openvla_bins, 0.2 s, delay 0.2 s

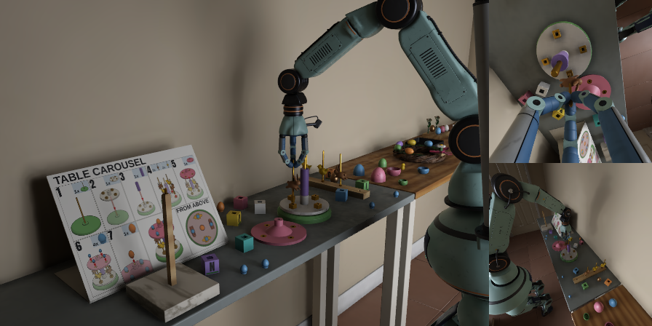R 151 -1 1403, 2 97 24, -8 24 -97, 1, tips 0 -8 146, 7 5 147, -7 4 147. Base. Camera 1354, -2 -96 -26

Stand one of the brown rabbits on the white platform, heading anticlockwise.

128 132 129 128 128 128 0 128 128 128 128 128 128 128 128 128 128 128 128
